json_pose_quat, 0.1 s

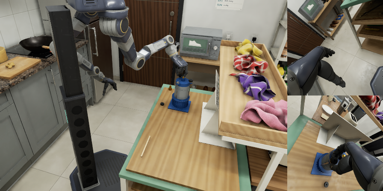R 573 -80 1029, 0 0 -100, 46 -89 0, 20, tips 15 29 124, 24 64 126, 6 64 125, -10 43 56, -22 42 51. L 191 289 797, 0 0 -100, -96 -29 0, 96, tips 15 12 123, 21 -106 124, 4 -106 125, -13 -107 122, -28 -104 102. Base. Camera -230 -1092 1655, 39 75 -53, 89 -45 2
{"right": {"position": [0.573, -0.080, 1.029], "rotation": [0.000, -0.971, -0.238, 0.002], "gripper": 0.020, "thumb": [0.015, 0.029, 0.124], "index": [0.024, 0.064, 0.126], "middle": [0.006, 0.064, 0.125], "ring": [-0.010, 0.043, 0.056], "little": [-0.022, 0.042, 0.051]}, "left": {"position": [0.191, 0.289, 0.797], "rotation": [0.001, 0.805, -0.594, 0.000], "gripper": 0.096, "thumb": [0.015, 0.012, 0.123], "index": [0.021, -0.106, 0.124], "middle": [0.004, -0.106, 0.125], "ring": [-0.013, -0.107, 0.122], "little": [-0.028, -0.104, 0.102]}, "base": [0.000, 0.000, 0.000]}

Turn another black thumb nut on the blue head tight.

{"right": {"position": [0.574, -0.080, 1.030], "rotation": [0.000, -0.941, -0.338, 0.002], "gripper": 0.019, "thumb": [0.015, 0.028, 0.124], "index": [0.024, 0.064, 0.125], "middle": [0.006, 0.065, 0.125], "ring": [-0.010, 0.042, 0.056], "little": [-0.021, 0.041, 0.051]}, "left": {"rotation": [0.001, 0.805, -0.594, 0.001]}}
